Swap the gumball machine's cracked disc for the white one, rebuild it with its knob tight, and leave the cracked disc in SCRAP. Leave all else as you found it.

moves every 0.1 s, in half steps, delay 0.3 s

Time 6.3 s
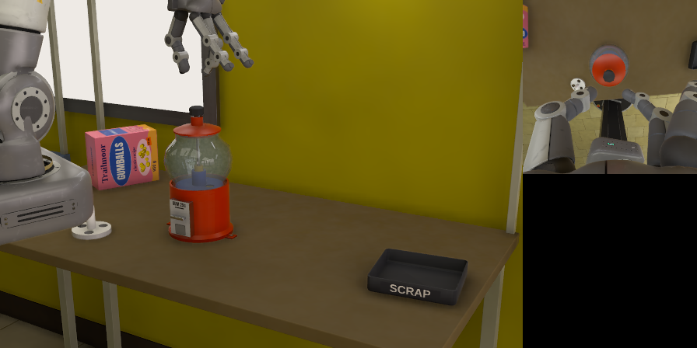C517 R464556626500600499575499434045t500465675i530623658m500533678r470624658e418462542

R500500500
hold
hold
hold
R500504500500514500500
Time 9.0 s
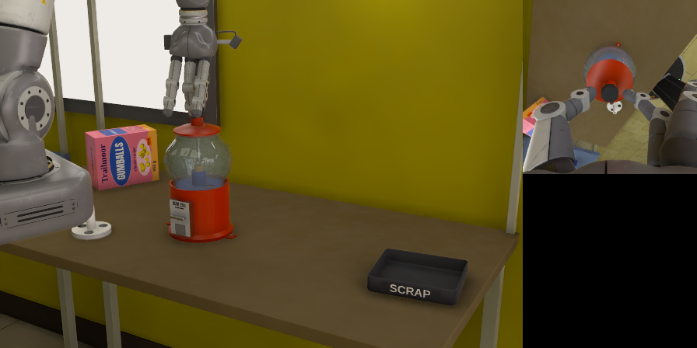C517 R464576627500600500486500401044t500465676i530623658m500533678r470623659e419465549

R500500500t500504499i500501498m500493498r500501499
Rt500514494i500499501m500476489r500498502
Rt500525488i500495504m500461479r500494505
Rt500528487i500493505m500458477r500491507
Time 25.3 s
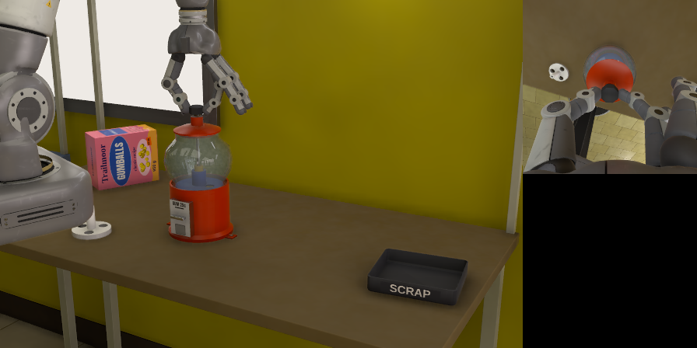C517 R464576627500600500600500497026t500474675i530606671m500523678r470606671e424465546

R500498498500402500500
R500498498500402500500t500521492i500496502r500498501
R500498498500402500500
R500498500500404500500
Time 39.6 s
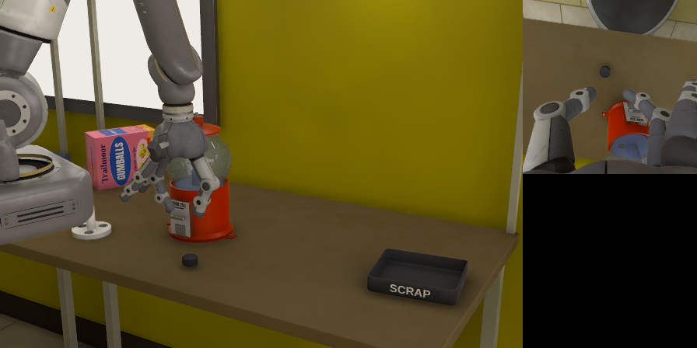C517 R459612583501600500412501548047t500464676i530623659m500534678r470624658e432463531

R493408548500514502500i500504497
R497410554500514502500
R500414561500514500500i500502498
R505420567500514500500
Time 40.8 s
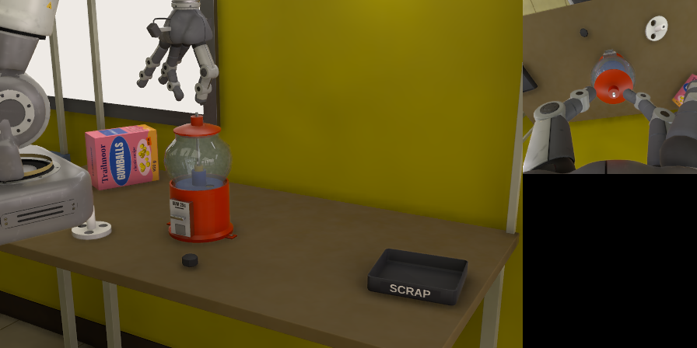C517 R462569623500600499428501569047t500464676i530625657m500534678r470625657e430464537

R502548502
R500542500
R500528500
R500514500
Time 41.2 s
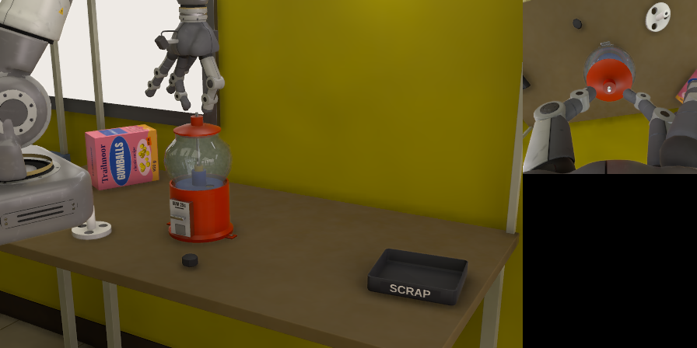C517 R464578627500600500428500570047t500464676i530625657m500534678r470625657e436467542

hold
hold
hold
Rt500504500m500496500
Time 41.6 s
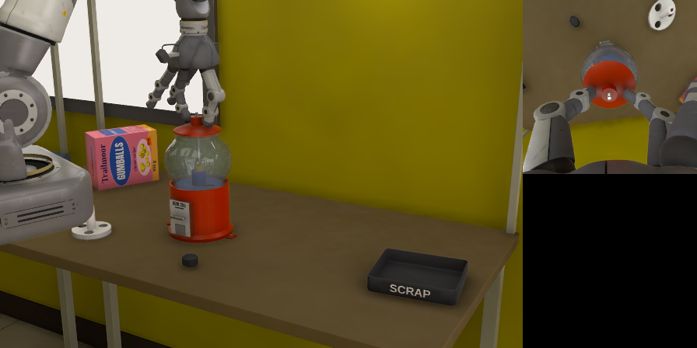C517 R464582627500600500428500570047t500464676i530625657m500534678r470625657e437468543

hold
Rt500504500m500496500
Rt500504500m500496500
Rt500504500m500496500
Rt500504500m500496500
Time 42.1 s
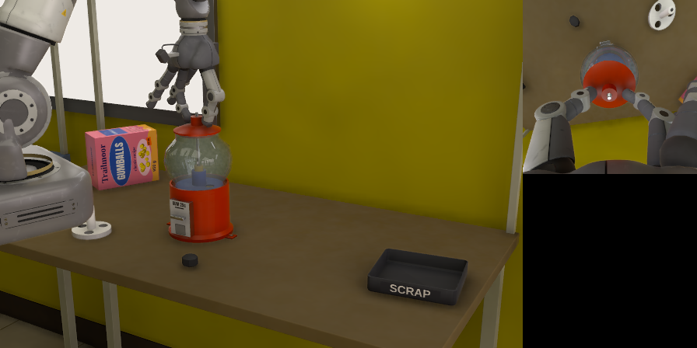C517 R464582627500600500428500570041t500467675i530625657m500531678r470625657e437468543

Rt500504500m500496500
Rt500504500m500496500
Rt500504500m500496500
Rt500504500m500496500
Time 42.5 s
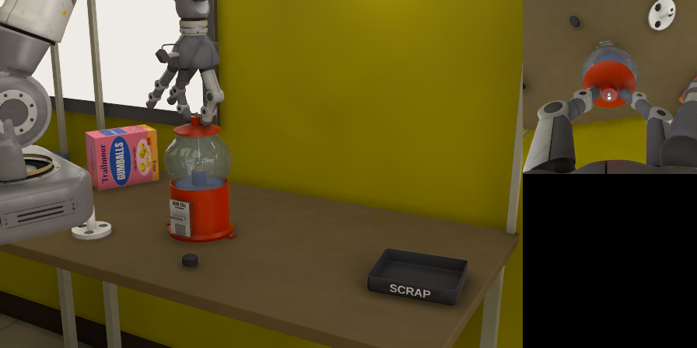C517 R464582627500600500428500570032t500471675i530625657m500526678r470625657e437468543

Rt500504500m500496500
Rt500499500m500496500
Rt500503499i500499501m500495498r500499501
Rt500511496i500494505m500484493r500494505
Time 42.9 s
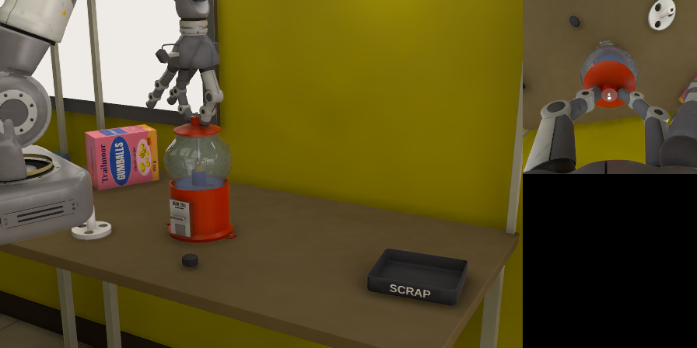C517 R464582627500600500428500570024t500475676i530625657m500522678r470625657e437468543

Rt500519493i500493506m500473488r500493506
Rt500520492i500493506m500471487r500492506
R500490500t500520492i500492506r500492506
R500474500i500492506r500492506
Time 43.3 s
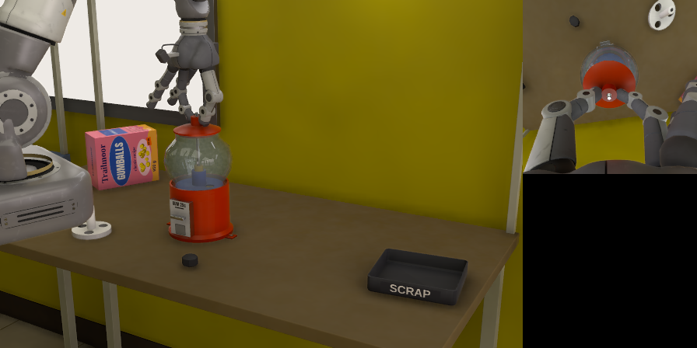C517 R464582627500600500428500570020t500476675i530620661m500519677r470620660e437468543

R500456500i500492506r500492505
R500438500i500492505r500492505
R503436496500504500500i500492505r500492505
R509448493498512500500i500494504r500492505
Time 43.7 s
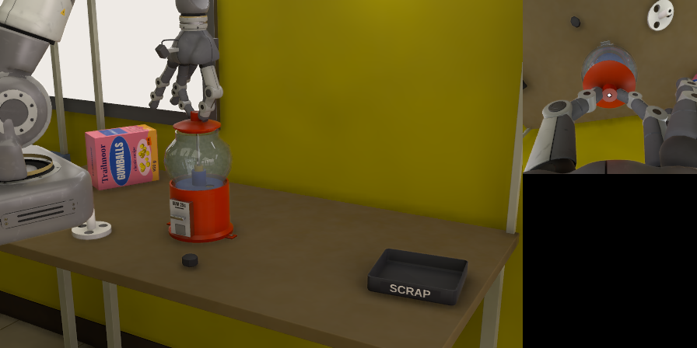C517 R464577627500600500428500570019t500477675i530612667m500519677r470611667e435467541

R524462485498518500500i500493504r500492505
R542472474500526500500i500495502r500492504
R556486459500532500500i500498501
R563504450500534500500i500498501
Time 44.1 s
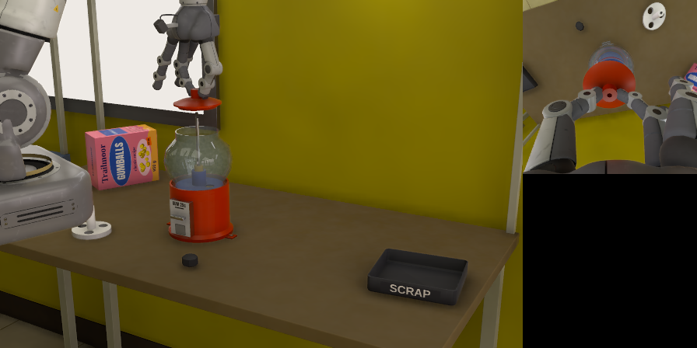C517 R466565625500600500434500575019t500477675i530604673m500519677r470602673e431465538

R561522450500534502500i500496502r500497501
R558534449500536500500i500497501
R556544449498536500500
R549554450500536500500i500498501
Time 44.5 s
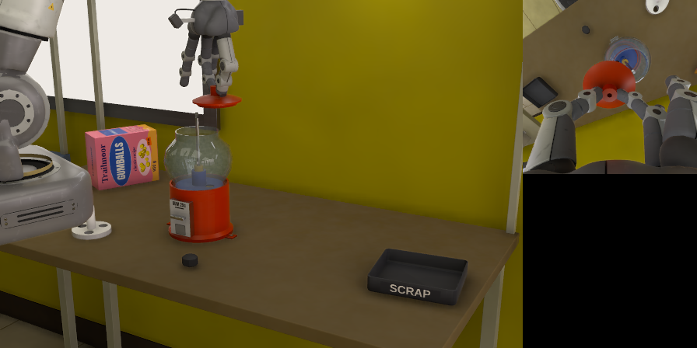C517 R479565616499600500455500589019t500477675i530599675m500519677r470596676e432464535

R547564452500536498500
R541572453500534498500
R537580455500534500500
R534584456500534500500
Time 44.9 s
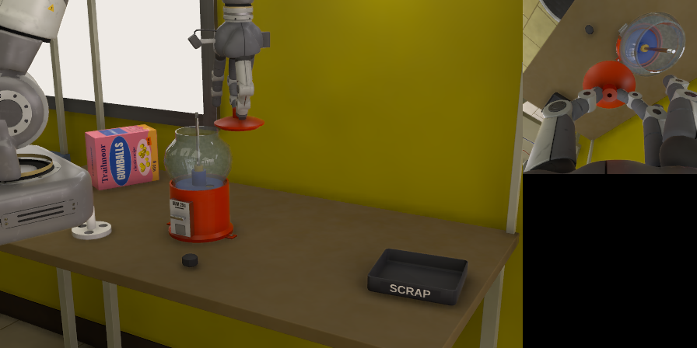C517 R491577604500600500482500598019t500477675i530596676m500519677r470594676e436466534

R530588460500532498500
R525592463500530498500
R521596467500526500500
R518598470500524500500
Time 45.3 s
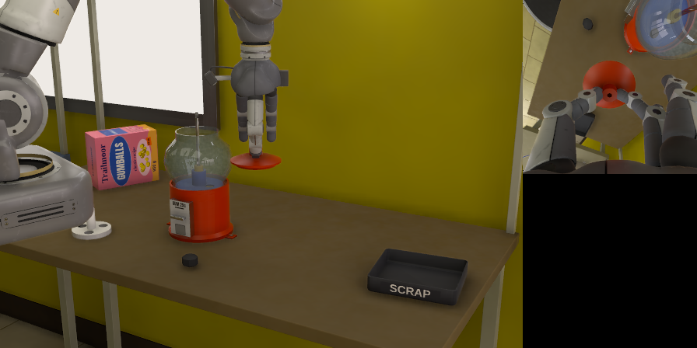C517 R498596595500600500508500600019t500477675i530596676m500519677r470594676e444470536

R515594476500520498500
R511590481500516498500
R506582487500512498500
R503570492500510498500
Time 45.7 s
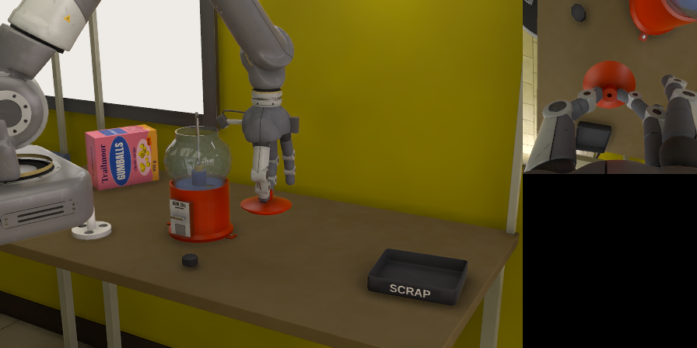C517 R503618588499600500527501596019t500477675i530596676m500519677r470594676e455477540

R500554498
R498540500
R500530500
R500520500
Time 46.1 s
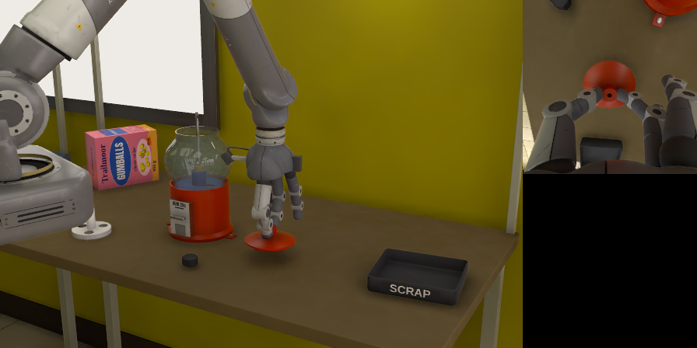C517 R504634586500600500534500594019t500477675i530596676m500519677r470594676e463485545

R500512500
hold
hold
R498500500t500514495m500478491
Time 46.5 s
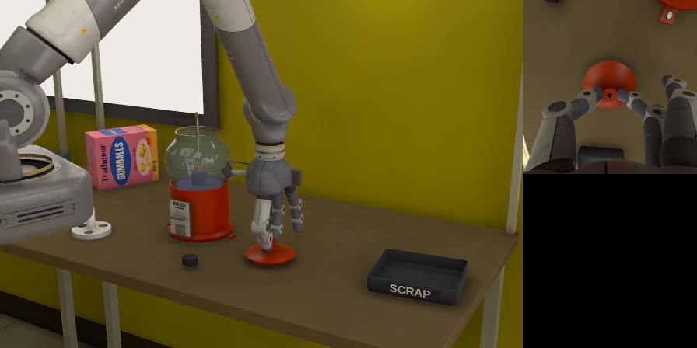C517 R504639586500600500534500594019t500477675i530596676m500519677r470594676e465488547

Rt500505499m500492498
R500500500t500499500m500501500
Rt500498500m500502500
Rt500497500m500503500
R500498500t500496500m500503500
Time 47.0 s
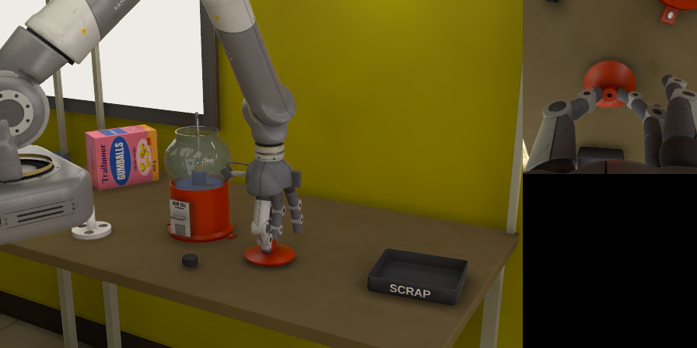C517 R504639586500600500534500594021t500476675i530596676m500520677r470594676e465488547

R500482500t500487500i500514492m500514500r500514493
R500462500t500480500i500517490m500521500r500520489
R497440504t500474500i500517490m500527500r500522486e478468473
R497426510t500471500i500516489m500528500r500516489e470462472
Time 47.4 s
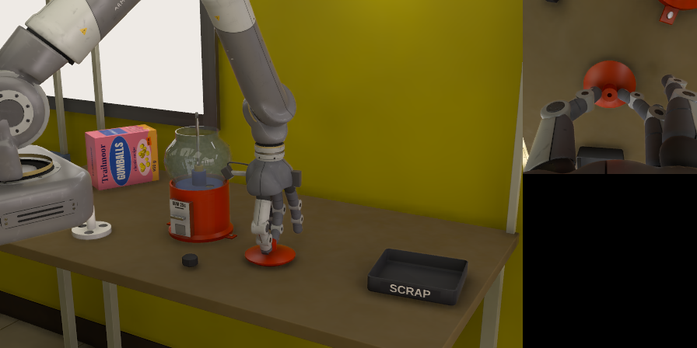C517 R504638586500600500534500594032t500471675i530598675m500526678r470597675e464487546

R495412523t500471500i500513490m500528500r500512491
R488406541500496502500t500478500i500509492m500521500
R483406550500490502500r500504497
R480408556500488500500i500503498
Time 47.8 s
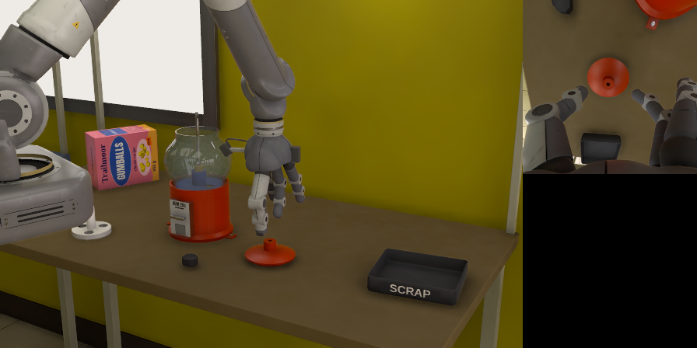C517 R503622589501600500534500594095t500441676i530619662m500559678r470621660e457479541

R476412559500484500500t500497500
R471414563500476502500
R465418562500468502500r500502498
R461422563500462500500
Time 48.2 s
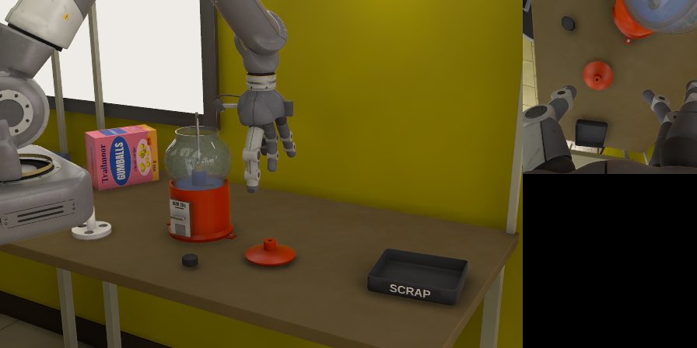C517 R498601601501600501525499597119t500428676i530625657m500570678r470623658e447472540

R453426562498454500500
R447432563498444502500
R435442560500438502500r500503497
R426454554500434500500
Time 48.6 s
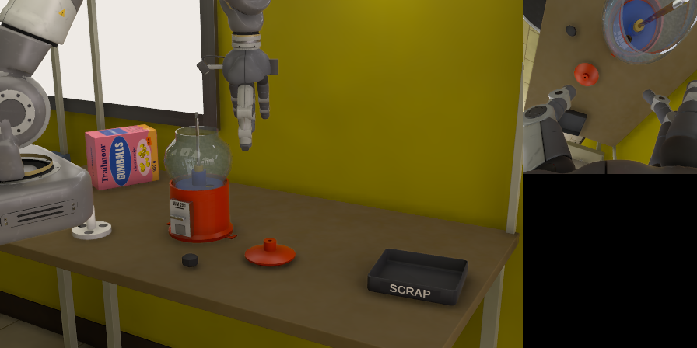C517 R489583615501600500495500600120t500427676i530625657m500571678r470623659e441469541

R418476539500436500500
R418502525500444500500
R436530509500456502500
R458546500500468502500
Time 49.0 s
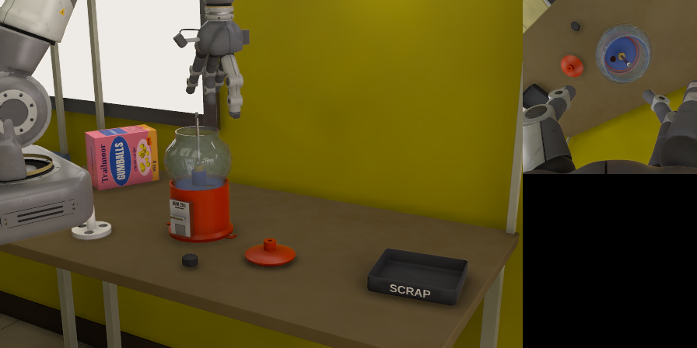C517 R473573626500600500448500585120t500427676i530625657m500571678r470623659e436468542

R480556497
R494556499502496500500
R500546500
R500532498
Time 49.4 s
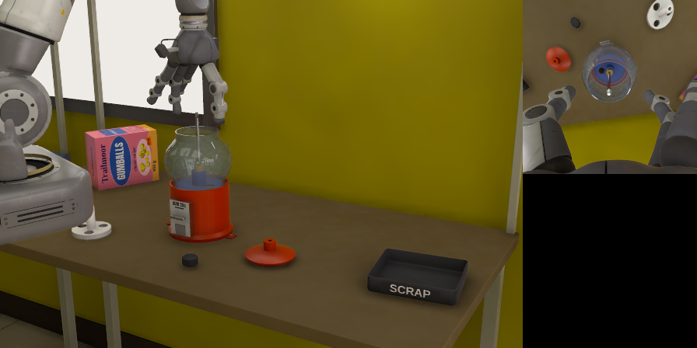C517 R463582627500600499429501570120t500427676i530625657m500571678r470622659e436468544

R500516498
hold
hold
hold
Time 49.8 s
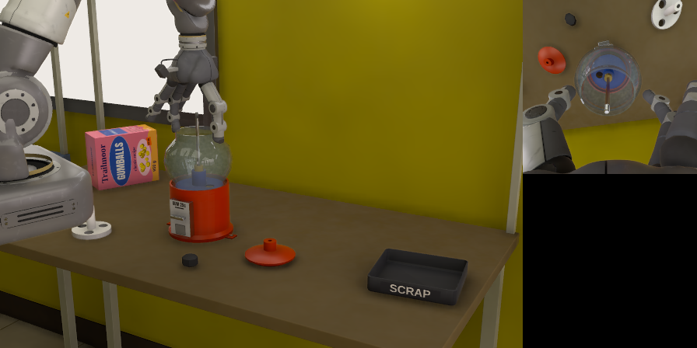C517 R463590627500600500428500570120t500427676i530625657m500571678r470622659e439470546

hold
Rt500505500m500495500r500502498
hold
Rm500495500
Rm500495500
Rt500502500m500495500
Rt500502500m500495500
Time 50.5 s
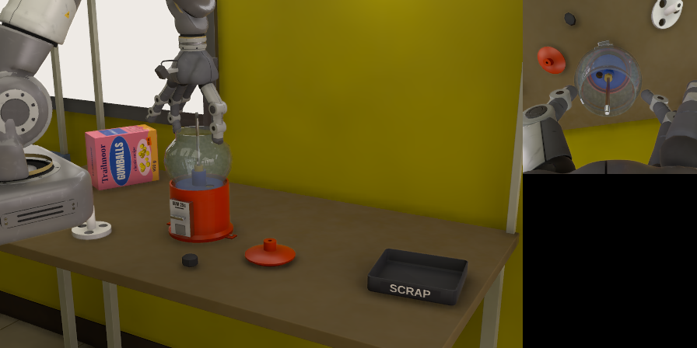C517 R463590627500600500428500570111t500431676i530625657m500566678r470621660e439470546

Rt500503500m500495500
Rt500504500m500495500
Rt500504500m500495500
Rt500504500m500495500
Rt500504500m500495500
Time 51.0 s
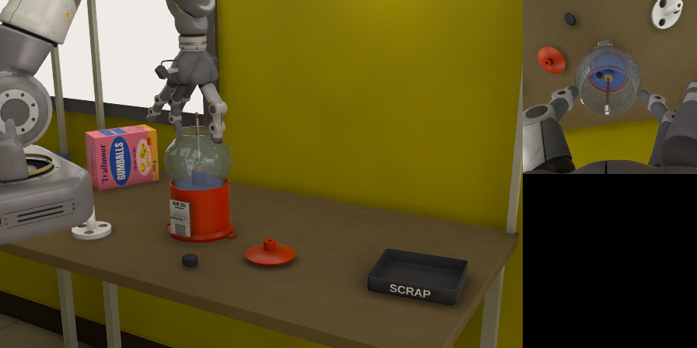C517 R463590627500600500428500570104t500433676i530625657m500560678r470621660e439470546

Rt500504500m500495500
Rt500499500m500495500
Rt500504500i500499501m500493500
Rt500514500i500495504m500480498r500499500
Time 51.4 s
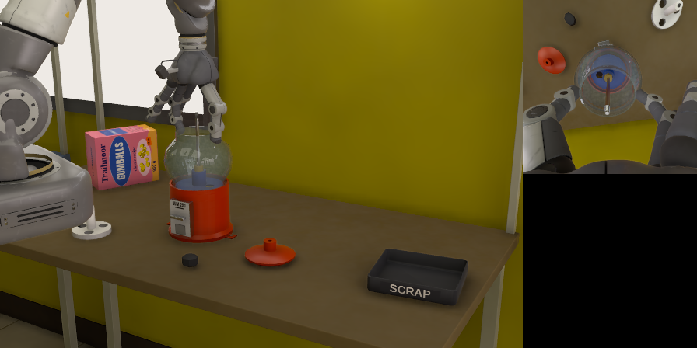C517 R463590627500600500428500570094t500436676i530625657m500554678r470621660e439470546

Rt500523499i500493506m500469495r500496503
R500492500t500524499i500493506m500466494r500493506
R500474500t500526498i500492506m500464493r500494504
R500452500i500492506r500496503
R500432500i500492506r500496503
R502416500i500492505m500463493r500494504
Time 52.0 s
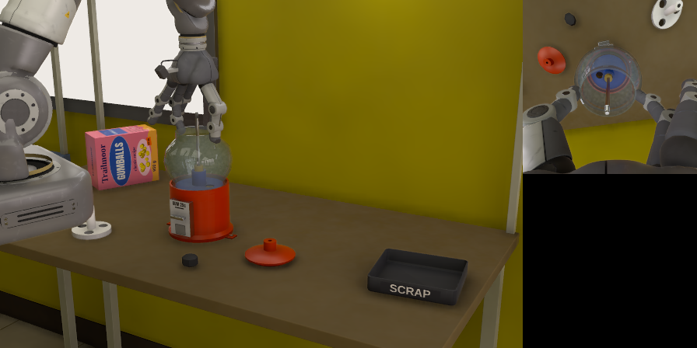C517 R463589627500600500428500570090t500438676i530618663m500552678r470614666e438469545

R504404501i500492505r500497502
R506396501498502502500
R510394501498504502500i500494503r500499500
R520398505500504500500
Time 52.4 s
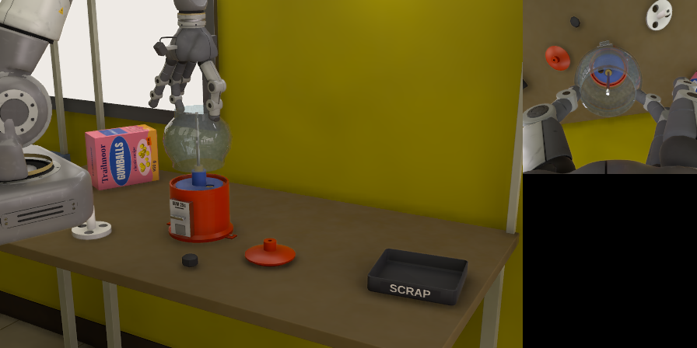C517 R463573627500600501428500570090t500439676i530608670m500552678r470608671e432465540

R529406506i500495502r500498501
R541426508498502500500i500495502r500495503
R555454510
R567488511500502502500i500496502
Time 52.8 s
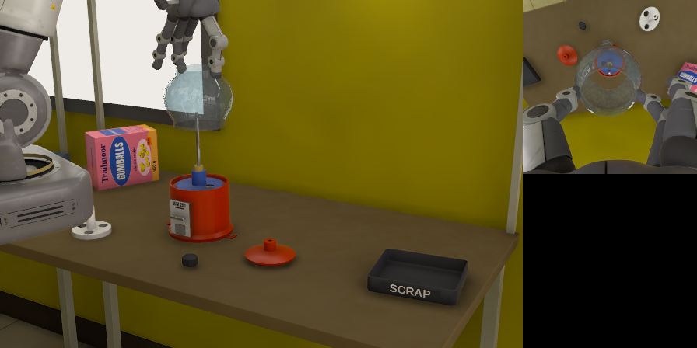C517 R466550628500600501430499571090t500439676i530601674m500552678r470606671e429464538

R579520511500504500500
R583548510500504500500
R580566509500504500500
R574576506
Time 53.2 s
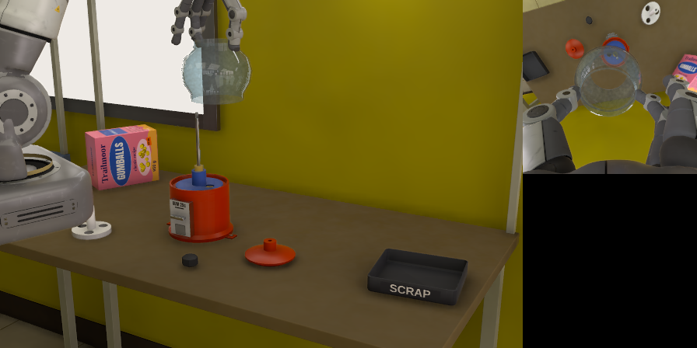C517 R479542630499600500431499572090t500439676i530596676m500552678r470601674e437468543

R568582505502504498500e554536516
R564584505
R562586505502502498500
R558590504502504498500
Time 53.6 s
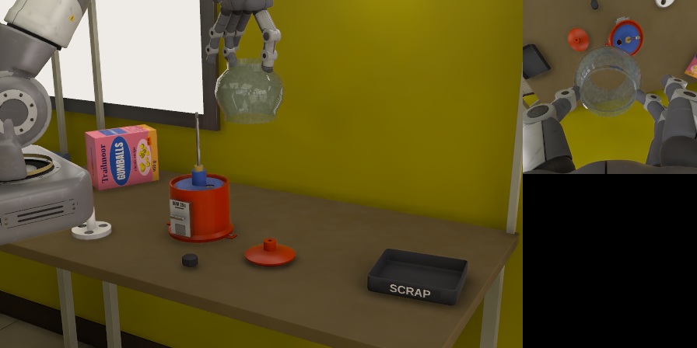C517 R496557632499600500433500574090t500439676i530595676m500552678r470601674e449476548

R552592503
R550594503502502500500
R546596502
R540598504502502498500
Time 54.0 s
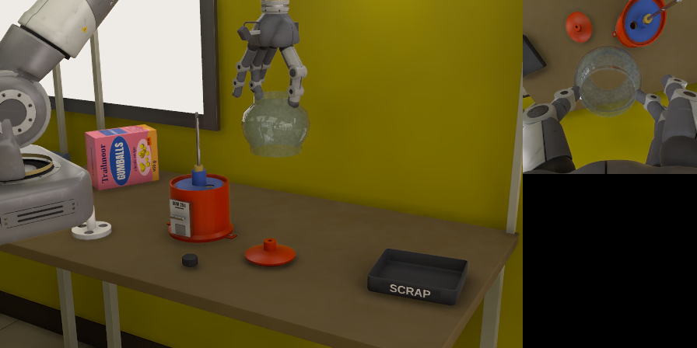C517 R510577633499600500435499576090t500439676i530595676m500552678r470601674e460486552

R530594502
R520584501500502498500
R512572500
R504558501
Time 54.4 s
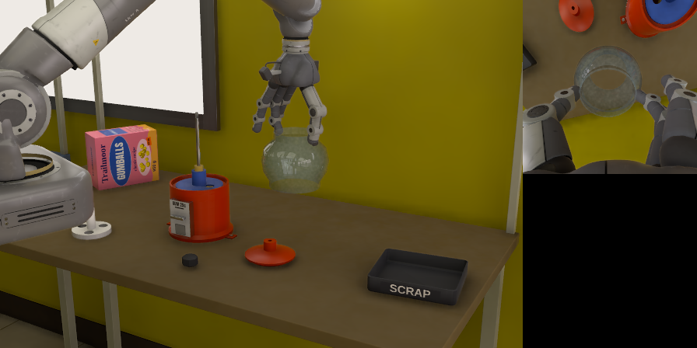C517 R520598633499600501436498577090t500439676i530595676m500552678r470601674e468498556

R500544500
R500530500
R500522500
R500512500
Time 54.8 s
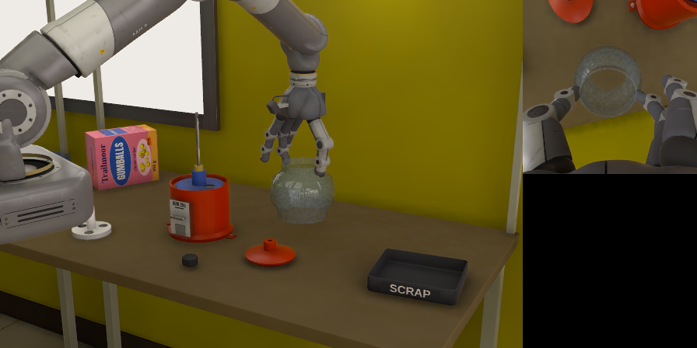C517 R522613633499600501437499577090t500439676i530595676m500552678r470601674e472504559

hold
hold
R500500500t500519499m500472496
Rt500506500m500490499
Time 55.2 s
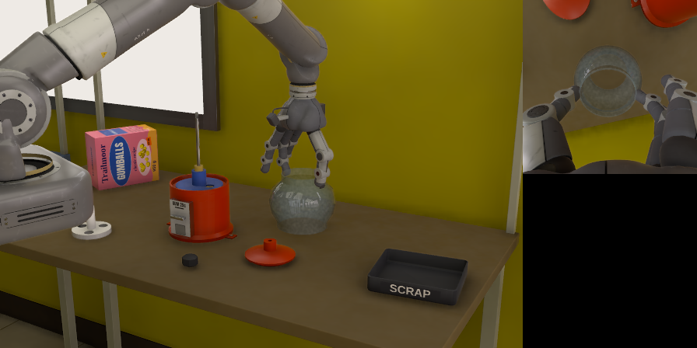C517 R522618633499600501437499577090t500439676i530595676m500552678r470601674e472505559

Rt500499500m500501500
Rt500498500m500502500
Rt500497500m500503500
Rt500496500m500503500
Rt500486501i500515492m500519500r500511493
Rt500484500i500517491m500517500r500514491
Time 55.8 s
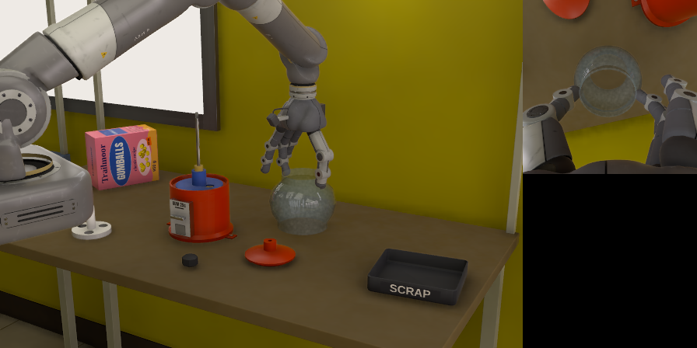C517 R522618633499600501437499577095t500437676i530595676m500555678r470601674e472505559

Rt500489500i500520487r500514491
Rt500497500i500516489r500512491
R500498500t500502500i500514489m500495500r500511491
R500484498t500510499m500488500r500508493
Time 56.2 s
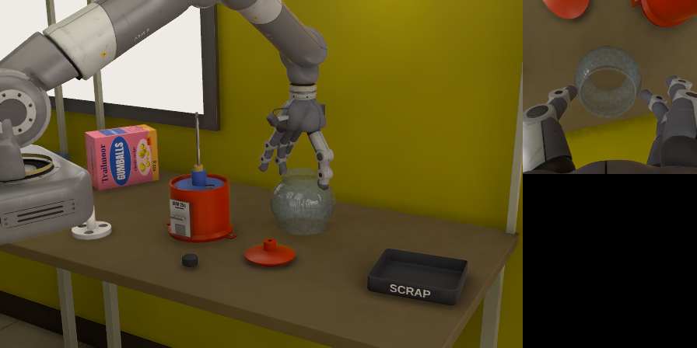C517 R522618633499600501437499577123t500424676i530608670m500571678r470611668e472505559

R498464498t500512499m500487500
R494446499502502500500t500510499m500488500
R488434500t500507500m500488500
R472426498503502496500t500506500m500488500
